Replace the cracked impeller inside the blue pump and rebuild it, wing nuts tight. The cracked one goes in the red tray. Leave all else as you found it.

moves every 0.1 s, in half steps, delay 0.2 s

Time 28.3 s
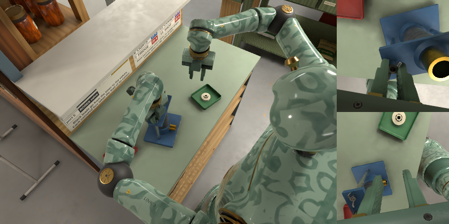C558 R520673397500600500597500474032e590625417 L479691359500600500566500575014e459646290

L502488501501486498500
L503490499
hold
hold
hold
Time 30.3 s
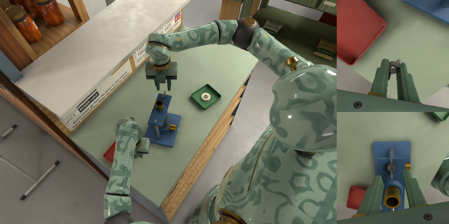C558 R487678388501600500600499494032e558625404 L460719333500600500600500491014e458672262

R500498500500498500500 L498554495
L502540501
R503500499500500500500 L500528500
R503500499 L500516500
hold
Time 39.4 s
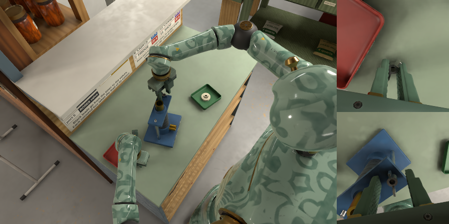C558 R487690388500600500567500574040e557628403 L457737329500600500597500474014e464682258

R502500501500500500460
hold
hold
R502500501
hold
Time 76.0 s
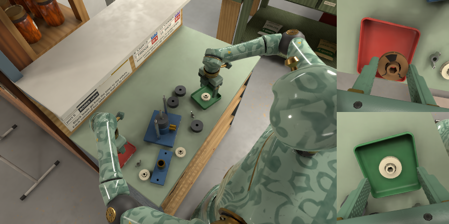C558 R538721416500600500559500419074e609650417 L437720342500600500581500442045e460670274

R492550503500498500500 L497546505
R493552501500496500500 L495554506500498500500
R498544499 L498552504
R500532500 L500542500
R500516500 L500530500
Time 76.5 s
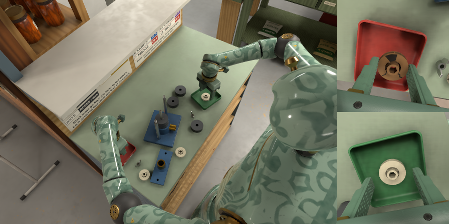C558 R537730417501600500561500421062e606654416 L436728343500600500581499442045e463673276

L500522500
L501512498
L501506498
hold
hold
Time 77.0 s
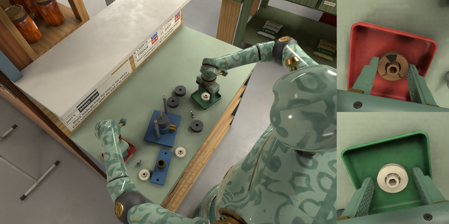C558 R537734417500600500561500421062e605656415 L436735343500600500582500442045e465675277

R500500500500500500460
R500500500500500500460
R500498500500500500460
R500498500500500500490
R500490500500500500490
R500474500500500500490
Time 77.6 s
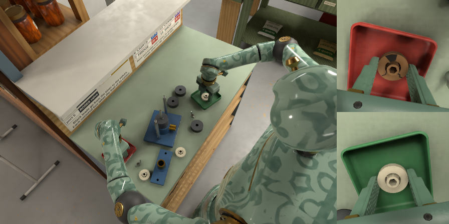C558 R537734417500600500561500421045e605656415 L436735343500600500582500442045e465675277

R496450498
R496428494
R487414480500494500500
R477414460500488500500
R463426440500482500500
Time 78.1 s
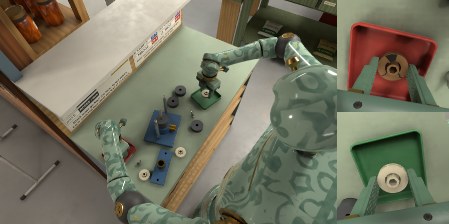C558 R536725416500600500561500421045e607652416 L436735343500600500582500442045e465675277

R454442425498478499500
R448454419498476499500
R444458418498476499500
R438458421500474500500
R430458428500474500500
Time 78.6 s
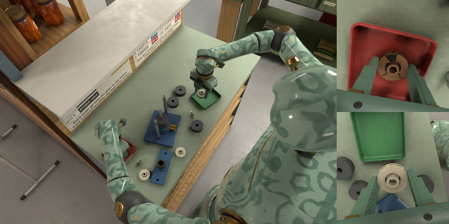C558 R527707401500600500573500432045e597646417 L436735343500600500582500442045e465675277

R423458438500474500500
R417458447500474500500
R412458453500474500500
R407460462499474502500e412480457
R409460467499476502500
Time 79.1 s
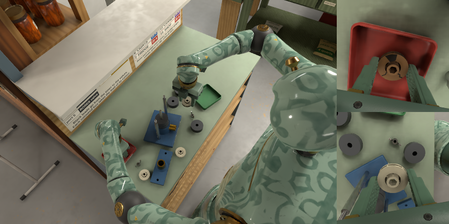C558 R509697383501600500587500451045e574640413 L436735343500600500582500442045e465675277

R416464473499478502500
R429470477501482503500
R448478484501486503500
R471486491500492500500
R488494497500496500500
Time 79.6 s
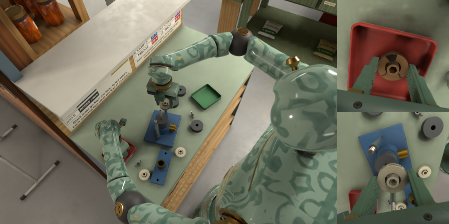C558 R487687375501600500595499469045e554633401 L436735343500600500582500442045e465675277

hold
hold
R500518500500498500500
R500534500500494500500
R500540500
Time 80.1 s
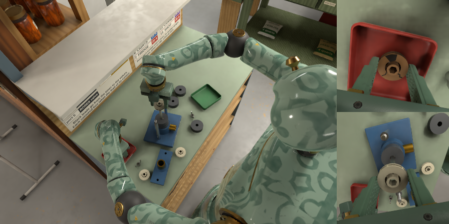C558 R483685373500600500596500473045e551632398 L436735343500600500582500442045e465675277

R500534500
R500530500500498500500
R500530500
R500538500
R500548500
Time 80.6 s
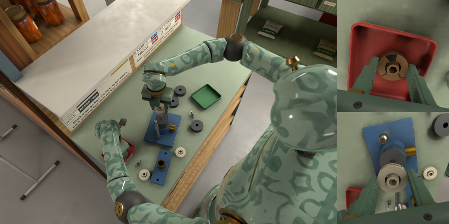C558 R483693373500600500597500476045e551637398 L436735343500600500582500442045e465675277

R502564501
R502568501
R502562501
R500556500
R500548500e503536495
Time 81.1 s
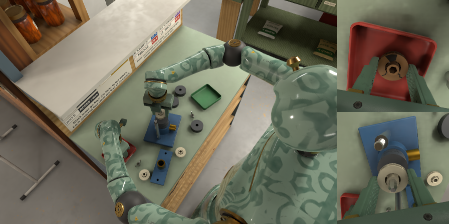C558 R483704373500600500597500477045e551643397 L436735343500600500582500442045e465675277

R502540501
R502528501
R502522501
R502510501
R502500501
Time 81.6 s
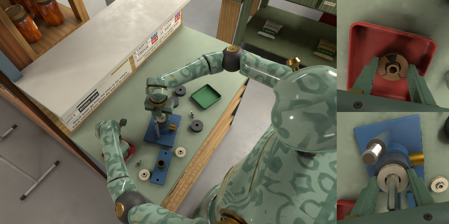C558 R483711373500600500597500477045e551648396 L436735343500600500582500442045e465675277

R502496501
hold
hold
R500500500500500500500
hold
hold
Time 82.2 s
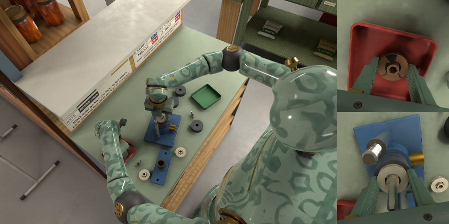C558 R483711373500600500597500477045e551647397 L436735343500600500582500442045e465675277

hold
R500500500500500500531
hold
hold
hold
R500492500
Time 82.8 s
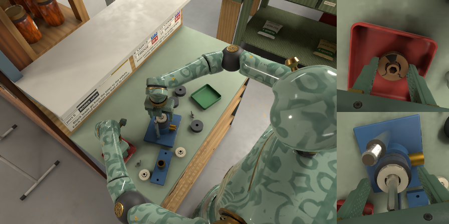C558 R483711373500600500597500477076e551647397 L436735343500600500582500442045e465675277

R502474501
R502452501
R502426501
R511412501
R535412501499502497500
R564436502
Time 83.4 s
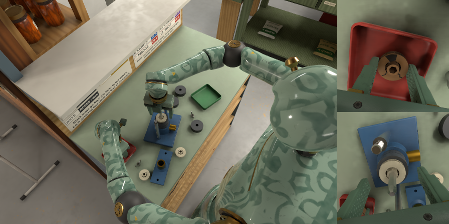C558 R483702374499600500597501477076e551642398 L436735343500600500582500442045e465675277

R583480502500502500500
R588528502500502500500e568528544
R581564502
R574582503499502497500
R571588501
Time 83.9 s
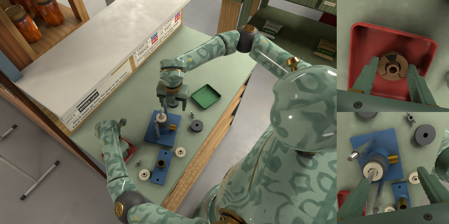C558 R498691374499600500597501476076e563636407 L436735343500600500582500442045e465675277

R569586500498502499500
R564580500500504500500
R557568501
R542550500
R526532501
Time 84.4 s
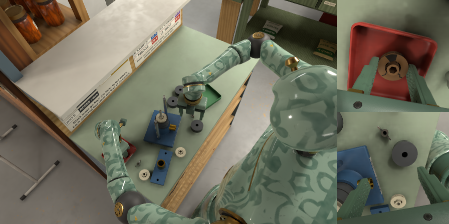C558 R517713375500600500596500474076e578649413 L436735343500600500582500442045e465675277

R511516501
hold
hold
hold
hold
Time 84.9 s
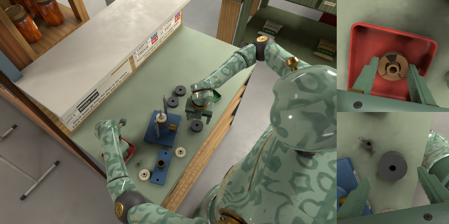C558 R523720375500600500596500473076e583653413 L436735343500600500582500442045e465675277

hold
R498498499
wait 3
R500512500
R498528499
R498544499
R500550500
R502548501
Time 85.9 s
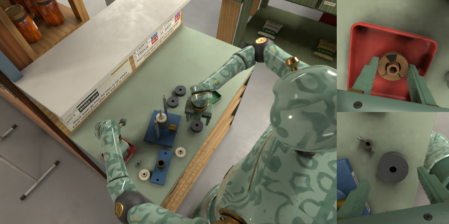C558 R522724375500600500596500473076e583654413 L436735343500600500582500442045e465675277

R500538500
R498528499
R500520500
R500512500
hold
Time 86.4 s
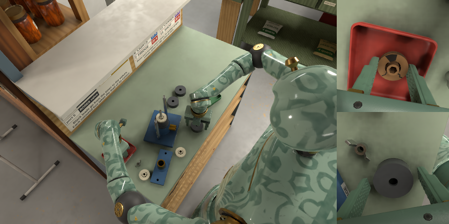C558 R522734375500600500596500473076e582660411 L436735343500600500582500442045e465675277

hold
hold
L500500500
hold
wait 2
R500500500500500500477 L501500498500500500517
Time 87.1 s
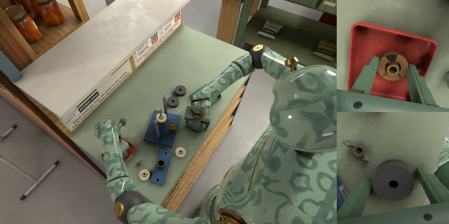C558 R522735375500600500596500473076e582661411 L436735343500600500582500442045e465675277

hold
hold
R501498498500500500493
hold
R501486498 L501488498
R500468500500500500504 L501474498
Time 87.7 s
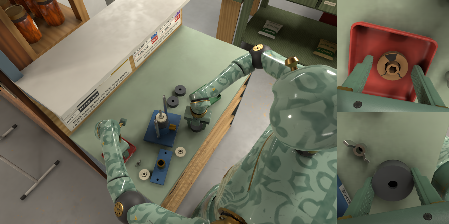C558 R522735375500600500596500473057e582661411 L436735343500600500582500442062e465675277

R493438501 L501448498
R483414498 L504424497500504500500
R466400497 L519426483500524500500
R453400497 L541450462500552500500
R436404498 L558480444498574499500
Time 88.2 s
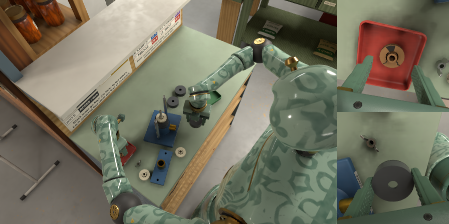C558 R521724375500600500596500473057e581655412 L436726343500600500581500441062e462672275

R426410497 L568498437498584499500
R415420497 L572508435498588499500
R409428496 L572510435498590499500
R409436496 L566508441498582499500
R411440495 L558508448498570499500e510518452
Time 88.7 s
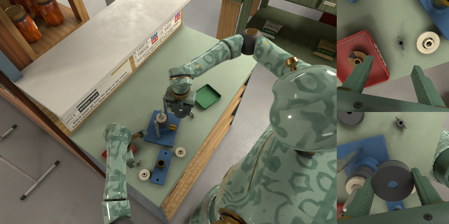C558 R501698374500600500596499473057e567641409 L452720329499600500525501403062e460675259

R428452498 L543506461498554499500e510516465
R449464500 L531504473498538499500
R473482500 L518502486498520499500
R491494500
L503498499500502500500
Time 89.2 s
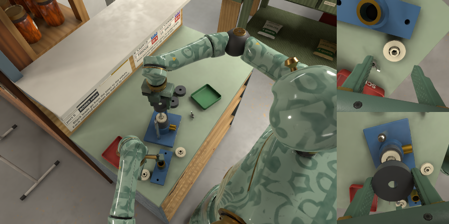C558 R483686373500600500596500473057e552631399 L464721318499600500475500403062e461679248

L501498498
hold
hold
hold
L500500500
L498500499
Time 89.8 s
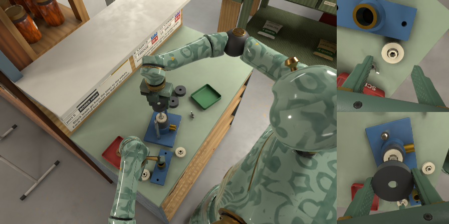C558 R482686374500600500596500473057e551631398 L464721318499600500473500404062e461679247

R503498499
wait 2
R502516501 L503518499
R502534501 L503538499
R501550498 L500554500500502500500
R501556498e501544498 L500556500
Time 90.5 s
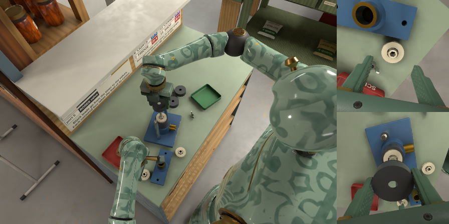C558 R483686374500600500596500473057e551631398 L464723318499600500474500404062e462680247

R501560498 L502548501
R500560500 L503532499500500500500
R501556498 L501516498
R501548498
R502538501 L500500500
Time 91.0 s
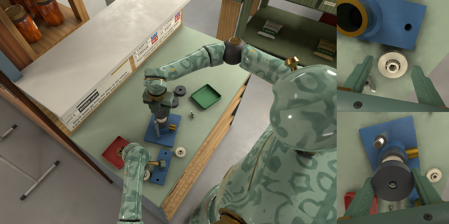C558 R483701374500600500596500473057e551641398 L464735318500600500473499404062e467686246

R502528501
R500514500
R501504498
hold
hold
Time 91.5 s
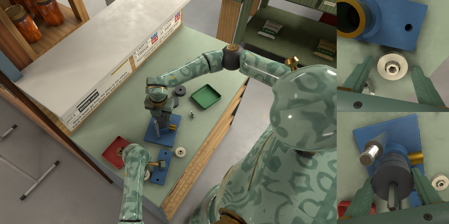C558 R483710374500600500596500473057e551646397 L464736318500600500473500404062e468686246

R502500501500500500519 L502498501500500500460
L502498501500500500460
L500498500500500500460
L501500498500500500490
R501496498 L501496498500500500490
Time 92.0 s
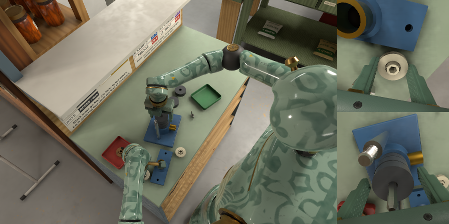C558 R483710374500600500596500473076e551646397 L464736318500600500473500404045e468686246

R501480498 L500480500500500500490
R502462501 L501458503500498500500
R504440511 L505434513500486500500e475474519
R510430525 L509414527500470500500
R521464552 L515402543500454500500
R532510580 L519400553500444500500
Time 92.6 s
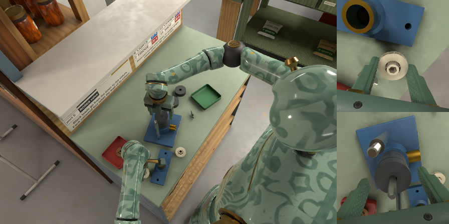C558 R483705374500600500596500473076e551642398 L464730318500600500474500403045e464683248

R540540592 L522400560500438500500
R541544595 L522400560501438498500
R542544593 L521400557501438498500e479412570
R540542592 L522404560501436498500e489412573
R539542594 L527416573500432500500e501414580
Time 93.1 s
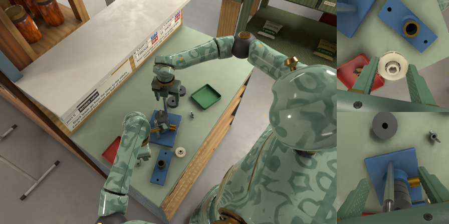C558 R491705394500600500596500473076e562641406 L469703332499600500524500403045e454664264

R539544594 L530432585500428500500e515422587
R539542590 L534458599500426500500
R534536581 L537484602503430499500
R526528561 L535504597503438499500
R517518539 L531514588502448501500
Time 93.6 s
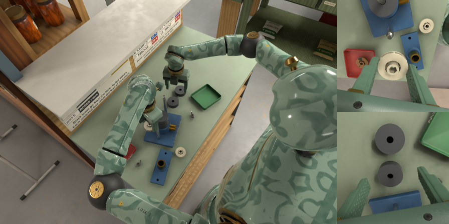C558 R501716418500600500596500473076e572646411 L475683353500600499576499435045e456643285

R508508520 L521514566502460501500
R504502506 L517512544504474502500
L508506520504488500500
hold
hold
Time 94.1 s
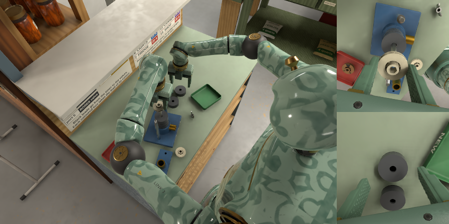C558 R505721428500600500596500473076e573648411 L482685373500600499596500472045e468639303

hold
hold
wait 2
R499498497
hold
hold
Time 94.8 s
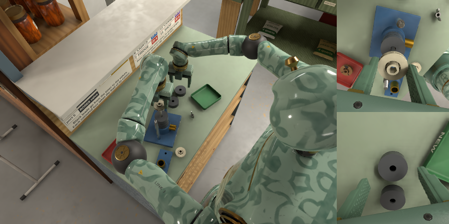C558 R505721427500600500596500473076e573648411 L482686373500600500596500473045e468640303

hold
R501510498 L500516500
R501524498 L502534501500502500500
R501542498 L502540501
R500550500 L500534500
R501546498 L500528500
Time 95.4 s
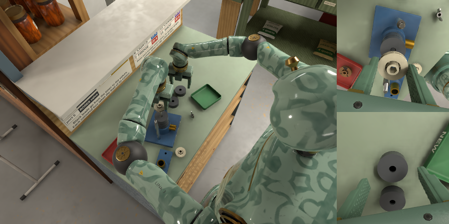C558 R505723427500600500596500473076e573649411 L483689373500600500596500473045e469642303

R501536498 L501528498e504526500
R500526500 L501536498
R502522501 L501550498
R499514502 L500560500
L502556501498500499500
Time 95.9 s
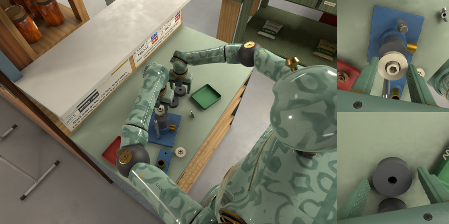C558 R505733427500600500596500473076e571655408 L482697373500600501596500473045e470648303

L503546499
L501540498
L501530498
L501522498
L501510498
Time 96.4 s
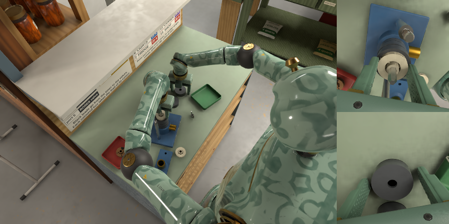C558 R505735427500600500596500473076e570656407 L482706373500600500596500472045e471653302

L501498498
L501496498
hold
hold
hold
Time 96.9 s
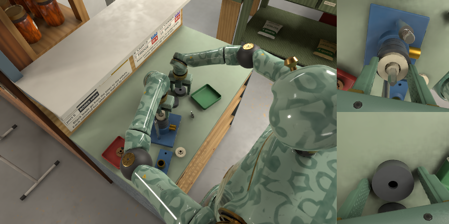C558 R505735427500600500596500473076e570656408 L482706373500600500596500472045e471653302

R503498499500500500476 L501496498498500499517
hold
hold
R500500500
R500496500 L500496500
R499482497500500500493 L500484500
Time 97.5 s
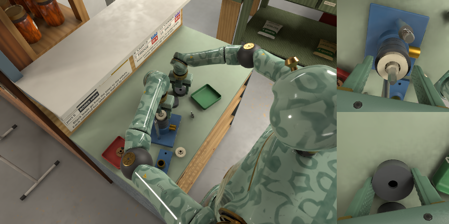C558 R505735427500600500596500473057e571656408 L483706373500600499596500472062e471653302

R499462497 L503466499
R495434487e511472514 L505442494502504501500
R491414473500500500504 L510426485500510500500
R484402459 L524430460500528500500
R481402448 L539452439500544500500
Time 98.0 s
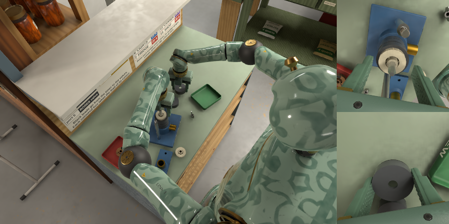C558 R504728426500600500596500473057e572653409 L483699373500600500596500472062e470649302

R479402443 L542502431500556500500
R477402442 L540546435498560499500
R477404442498500499500 L539576443498558499500e495578464
R474408439 L536582449498556499500e503584466
R472418429 L534584448498554499500e508582464
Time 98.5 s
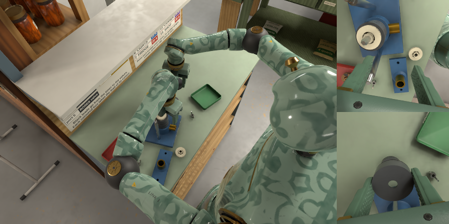C558 R499703414500600501596501473057e572639412 L491693360500600501578501438062e463648294

R467432417 L532582449500552500500e512576461
R462454408 L529574454500548500500e514568462
R459476400 L525562461500542500500e516556468
R461498401 L518546471499530502500e511540477
R464510409 L514530480500520500500
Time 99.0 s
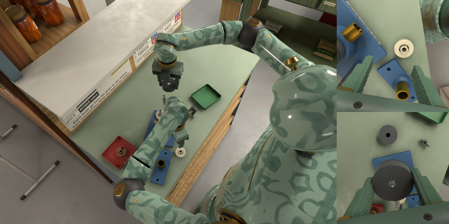C558 R491684394500600500596500473057e563629407 L500714347500600500541500409062e465669285

R473514431 L507514490
R482508456
R491504478
hold
R501500498
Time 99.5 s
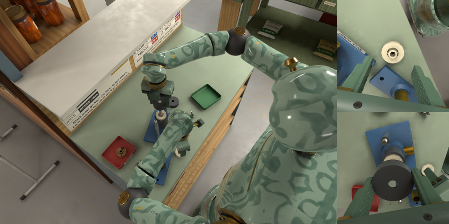C558 R483685374500600500596500473057e551631399 L503721342500600500525500403062e467675281

hold
R501502498 L501502498
R503516499 L501518498
R503532499 L500538500
R503548499 L502552501
R501558498 L502554501
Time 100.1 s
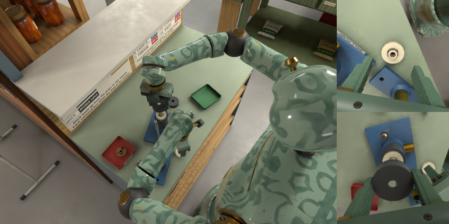C558 R483687373500600500596500473057e551632398 L503723342500600500525500403062e467676280

R501558498e499542497 L503546499
R500550500 L501534498
R500540500 L501518498
R501530498
R501516498
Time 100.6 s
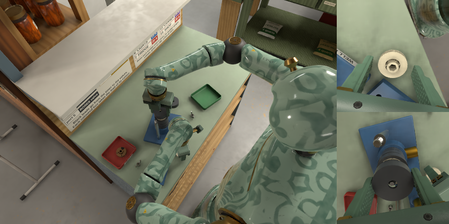C558 R483700373500600500596500473057e551640398 L503735342500600500525500403062e471683278

hold
hold
hold
R501498498500500500519 L500500500500500500460
L500500500500500500460
